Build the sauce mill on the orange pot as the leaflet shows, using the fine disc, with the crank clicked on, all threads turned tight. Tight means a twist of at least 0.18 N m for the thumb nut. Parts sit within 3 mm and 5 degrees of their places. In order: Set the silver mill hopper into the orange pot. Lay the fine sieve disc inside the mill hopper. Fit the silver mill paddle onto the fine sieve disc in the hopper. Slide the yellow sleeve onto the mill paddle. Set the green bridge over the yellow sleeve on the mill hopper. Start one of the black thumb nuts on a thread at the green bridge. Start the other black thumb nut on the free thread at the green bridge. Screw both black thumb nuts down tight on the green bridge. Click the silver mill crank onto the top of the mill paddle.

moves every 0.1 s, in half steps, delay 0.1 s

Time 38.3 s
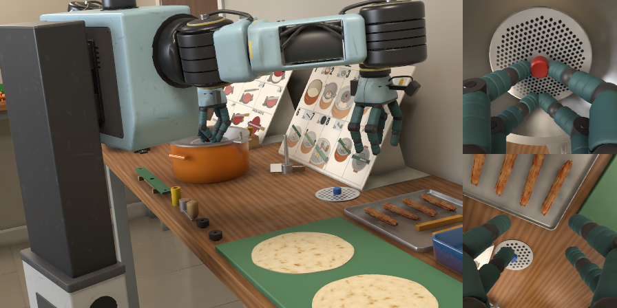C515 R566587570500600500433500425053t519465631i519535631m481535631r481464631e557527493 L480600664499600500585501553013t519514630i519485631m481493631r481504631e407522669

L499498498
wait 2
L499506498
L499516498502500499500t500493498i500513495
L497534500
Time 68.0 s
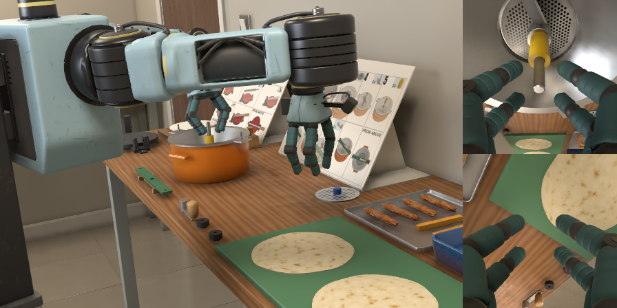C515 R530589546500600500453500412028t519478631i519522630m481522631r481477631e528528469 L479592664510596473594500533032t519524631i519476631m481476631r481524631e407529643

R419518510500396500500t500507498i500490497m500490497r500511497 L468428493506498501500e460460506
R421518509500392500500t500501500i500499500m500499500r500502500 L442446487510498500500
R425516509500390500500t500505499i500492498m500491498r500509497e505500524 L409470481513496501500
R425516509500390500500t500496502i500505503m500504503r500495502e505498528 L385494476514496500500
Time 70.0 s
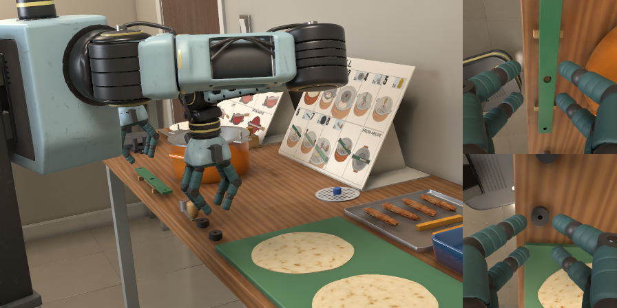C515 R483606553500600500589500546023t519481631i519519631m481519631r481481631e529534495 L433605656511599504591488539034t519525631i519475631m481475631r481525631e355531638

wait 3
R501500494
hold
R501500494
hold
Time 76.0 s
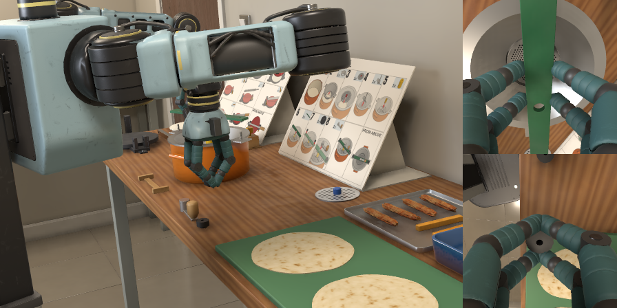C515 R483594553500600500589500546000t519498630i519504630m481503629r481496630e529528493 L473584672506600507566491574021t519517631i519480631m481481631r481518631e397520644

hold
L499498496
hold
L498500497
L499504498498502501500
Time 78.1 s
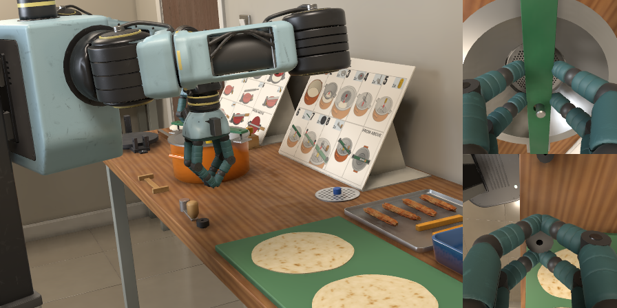C515 R483594553500600500589500546000t519498630i519505631m481503629r481496630e529528493 L473593672505600505568493573021t519518631i519480630m481481631r481518631e398523644

L499512498
L499512498
L498512497
L498512497
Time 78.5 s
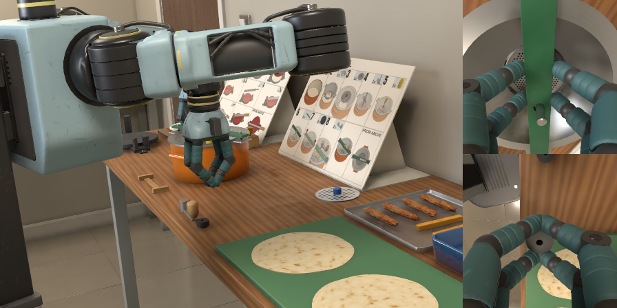C515 R483594553500600500589500546000t519498630i519505631m481503629r481496631e529528493 L473595672505600504568493573021t519518631i519480630m481481631r481518631e399524645

L498510497
hold
hold
hold
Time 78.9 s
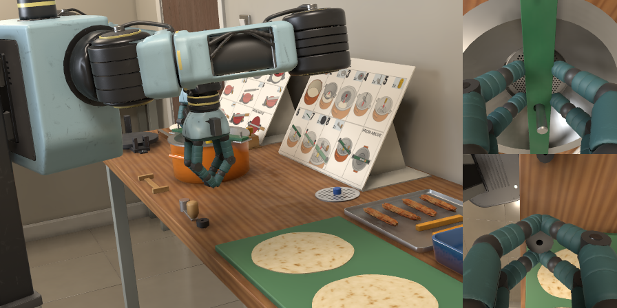C515 R484594553500600500589500546000t519498630i519505631m481503629r481496631e529528493 L473597672505600504568493573021t519518631i519480630m481481631r481518631e399525645

Lt500496499i500506498m500508498r500493498
Lt500499500i500501500m500501500r500499500
Lt500502500i500498500m500498500r500502500
Lt500504500i500496500m500496500r500504500
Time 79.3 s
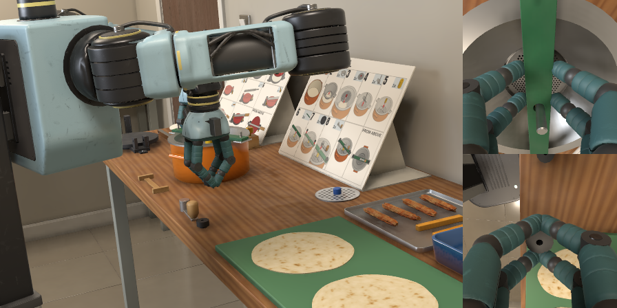C515 R483594553500600500589500546000t519498630i519505631m481503629r481496631e529528493 L473597672506600504568493573022t519518631i519479631m481480632r481518631e399525645

Ri500492496 Lt500507500i500494500m500494499r500507500
hold
Rt499505498r500508496 L500498497i500499500m500498499
Ri500491496m500493497
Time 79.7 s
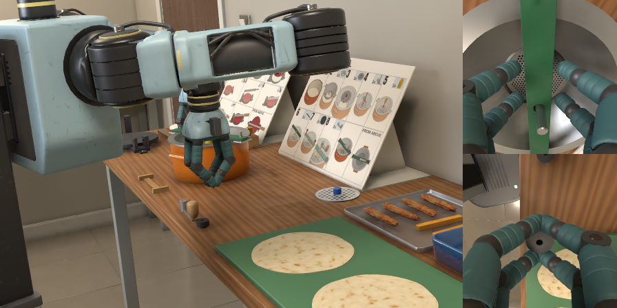C515 R484594553500600500589500546000t519498630i519504630m481503629r481496631e529528493 L473597672506600504568493573034t519524631i519474631m481474631r481524631e399525645

hold
hold
R509500491 L498488497
R519500482 L498474497
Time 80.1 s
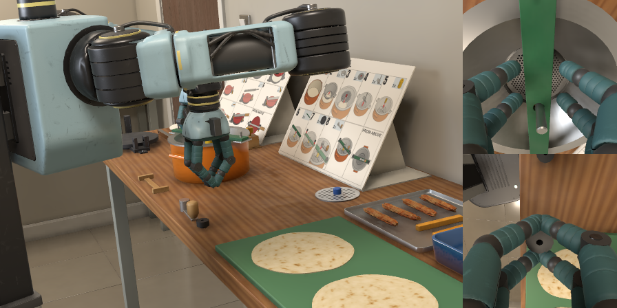C515 R483594553500600500589500546000t519498630i519505631m481503630r481496630e529528493 L473597672506600504568493573035t519526631i519475631m481474631r481526631e399525645

R540500467 L498450497
R560498450 L500432493t500495500i500504500m500504500r500494499
R583498434 L501422480500502500500
R599500422 L500426458500504503500t500495500i500504500m500504500
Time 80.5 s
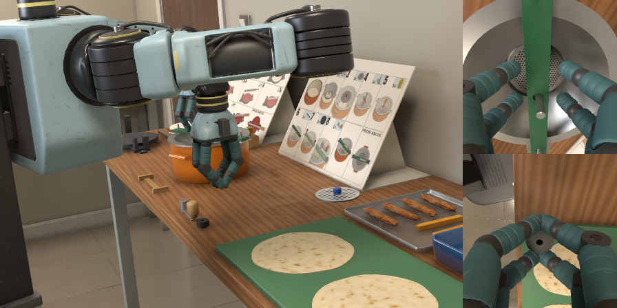C515 R489594550500600500589500546000t519498630i519505631m481503630r481496630e530528485 L473591672506600505568493573033t519524631i519475631m481475631r481525631e398523645

R608500417t499506497i500490495r500509495 L502450423500506503500t500499500i500501500m500501500r500498500
R609500416 L503480393500508503500t500496499i500506499m500507499r500493499
R601500421m500492496 L504504370498510501500t500499500i500502500m500502500r500499500e494488499
R590500429 L504514360497512502500t500495499i500506499m500506499r500494499e503490498
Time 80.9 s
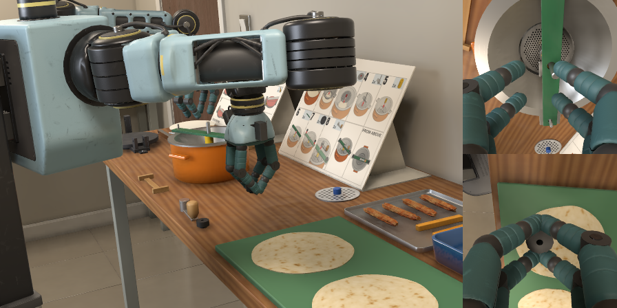C515 R506594537499600501589501546000t519498630i519505631m481503630r481497630e526529464 L473582662505600505570493571024t519520631i519479631m481479631r481519631e395519644

R567500446i500489494r500510495 L502520357497512502500t500501501i500499501m500499501r500502501e510492498
R547498462 L503520356497512502500e524492495
R525498480m500491495 L503520356497512502500
Rt499507497i500488494 L503520356497512502500t500501500
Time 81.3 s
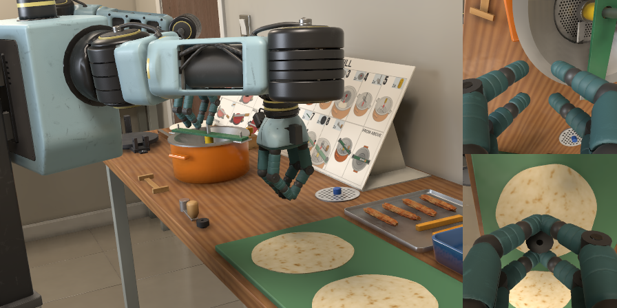C515 R518594527499600500589501546000t519498630i519505631m481503630r481497630e521530451 L474584640504600504574494567021t519519631i519482631m481482631r481518631e396517644

L502520354497512502500
L502520354497512502500
Ri500489495m500492496 L502520354497514502500
Rt500506497r500510495 L502520354495514503500
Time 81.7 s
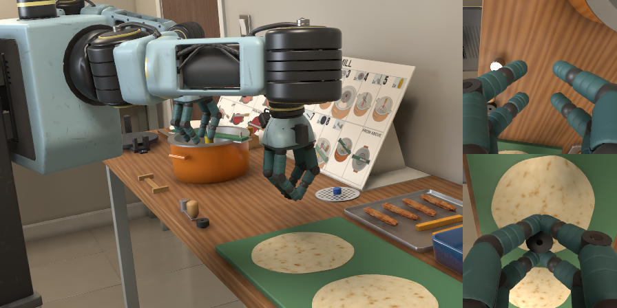C515 R520594526499600500589500546000t519498630i519505630m481503629r481496630e520530450 L475588617503600503578496562023t519519631i519481631m481481631r481519631e403516642

Rr500509495 L502520354495512503500
L503522356497512502500e589498459
Rt499506497 L503528358497512502500
Rr500510495 L503540366497512502500
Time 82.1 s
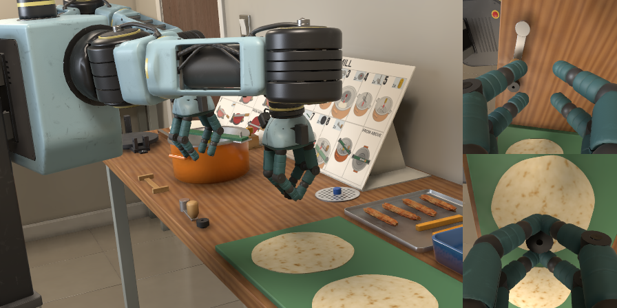C515 R520594526500600500589500546000t520498630i519505631m481503629r481496630e520530450 L476591593501600502583498556023t519519631i519481631m481481631r481519631e416516638

L502558391497510502500
Ri500489494 L499572422498508501500
L498570455498506501500
L497554478
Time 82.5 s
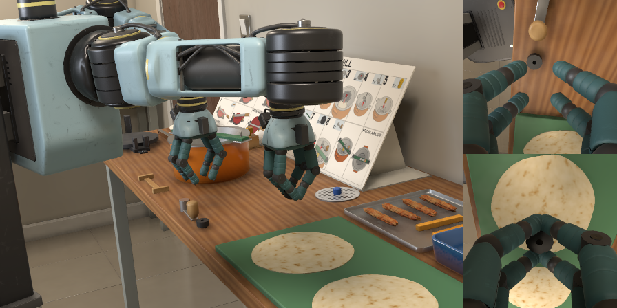C515 R520594526500600500589500546000t519498630i519505631m481503629r481496630e520530450 L477599574500600501586500551023t519519631i519481631m481481631r481519631e430519630

Ri500488494m500491496 L497532492
R497498500 L496516498499502498500
hold
hold
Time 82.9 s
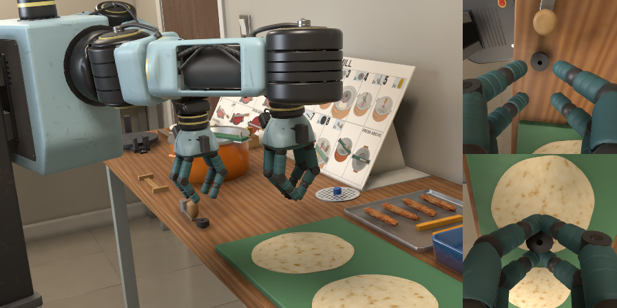C515 R520594526500600500589500546000t519498630i519505630m481503630r481496630e520530450 L476606572499600501587500550023t519519631i519481631m481481631r481519631e433523628

Ri500489495
hold
hold
Rm500492496
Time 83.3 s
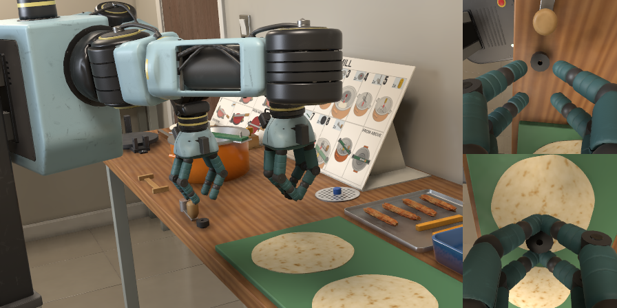C515 R520594526500600500589500546000t519498630i519505631m481502630r481496630e520530450 L476606572500600500587500549023t519519631i519481631m481481631r481519631e433523628

R495498503 L497498502
hold
R495498503
hold
hold
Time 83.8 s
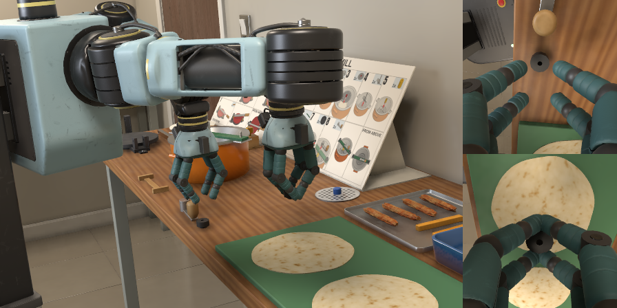C515 R520594527500600500589500546000t519498630i519505631m481503630r481496630e521530451 L476606572500600500587500549023t519519631i519481631m481481631r481519631e433523628

hold
L496510501
L496522501
L497540502
L497554502
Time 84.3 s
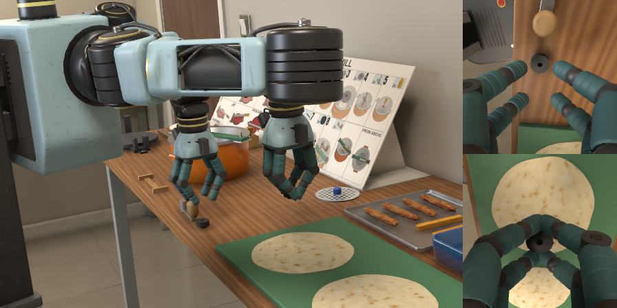C515 R520594527500600500589500546000t519498630i519505631m481503630r481496630e521530451 L476608572500600500587500549023t519519631i519481631m481481631r481519631e433524628

L497560502499498498500
L497556500
L497546500
L497534500500500500500
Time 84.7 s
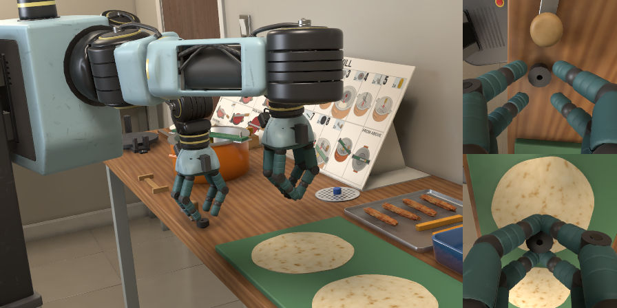C515 R520594527500600500589500546000t519498630i519505631m481503630r481496630e521530451 L476617572500600500587500550023t519519631i519481631m481481631r481519631e434529627

hold
hold
L497502500
Lt500495500i500505500m500506500r500494500
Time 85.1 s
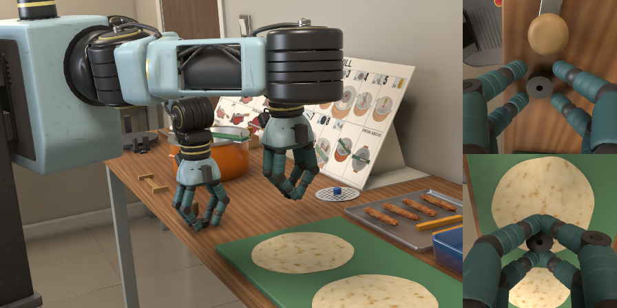C515 R520594527500600500589500546000t519498630i519505631m481503630r481496630e521530451 L476621572500600500587500550023t519519631i519481631m481481631r481519631e435531626

hold
Lt500495500i500505500m500506500r500494500
Lt500495500i500505500m500506500r500494500
Lt500495500i500505500m500506500r500494500
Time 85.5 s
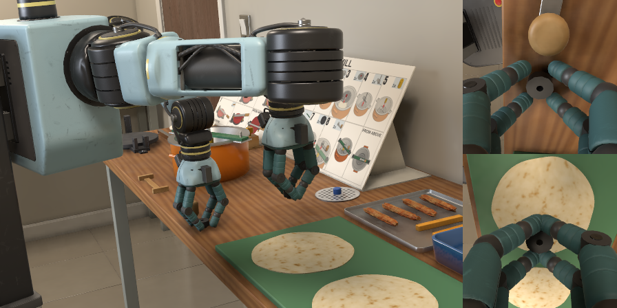C515 R520594527500600500589500546000t519498630i519505631m481503630r481496630e521530451 L476621572500600500587500550012t519514631i519485631m481487631r481513631e435532626

Lt500495500i500505500m500506500r500494500
Lt500495500i500505500m500506500r500494500
Lt500495500i500505500m500505500r500495500
Lt500496500i500505500
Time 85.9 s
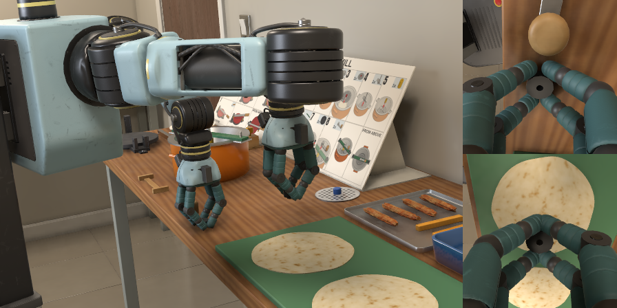C515 R520594527500600500589500546000t519498630i519505631m481503630r481496630e521530451 L476621572500600500587500550002t519509631i519490631m481492632r481508632e435532626

Lt500497498i500505498m500507497r500494497
Lt500493496i500511495m500512494r500488494
Lt500490495i500515493m500516492r500484492
hold
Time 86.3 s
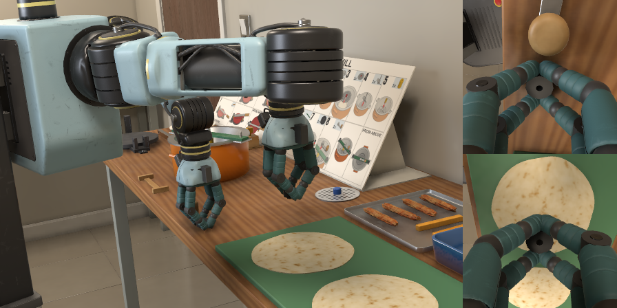C515 R520594527500600500589500546000t519498630i519505631m481503630r481496630e521530451 L476621572500600500587500550000t519506631i519493631m481494632r481506632e435532626

Lt500494498i500510495
hold
L496494501
L497486502
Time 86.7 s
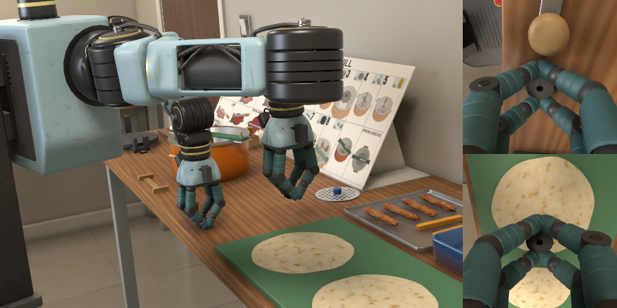C515 R520594527500600500589500546000t519498630i519505631m481503630r481496630e521530451 L476621572500600500587500550000t519503630i519496630m481497630r481503630e435532626

L498470501m500512494
L497448500r500488494
L497424500i500510495e489452508
L497404500
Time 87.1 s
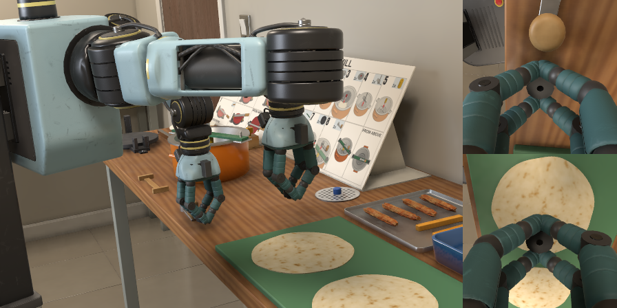C515 R520594527500600500589500546000t519498630i519505631m481503630r481496630e521530451 L476617572500600500587500550000t519503630i519496630m481497630r481503630e434529627

L497396500
L497400500m500511494
L497418500
L498440501
